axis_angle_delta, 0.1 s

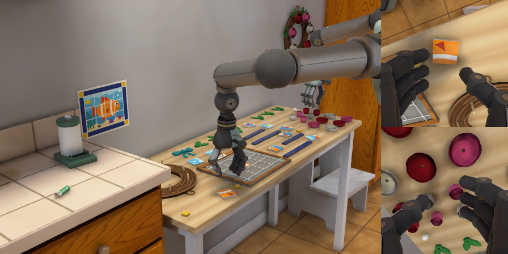R 654 -360 825, 1 1 -100, 15 99 1, 39, tips 0 -29 145, 23 27 146, 0 27 146, -23 27 146. L 412 478 813, 1 -1 -100, 28 96 -1, 39, tips 0 29 145, 23 -27 147, 0 -28 147, -23 -28 147. Base. Camera -526 1436 1410, 72 -62 -32, -66 -75 -3

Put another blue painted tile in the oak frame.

right position: 0.0 0.0 0.0; gripper: 3.9; thumb: 0.0 -0.1 0.1; index: 0.0 0.1 0.0; middle: 0.0 0.1 0.0; ring: 0.0 0.1 0.0
left position: 0.2 -0.1 -2.5; gripper: 3.9; thumb: 0.0 0.1 0.0; index: 0.0 0.0 0.0; middle: 0.0 0.0 0.0; ring: 0.0 0.0 0.0
base: 0.0 0.0 0.0
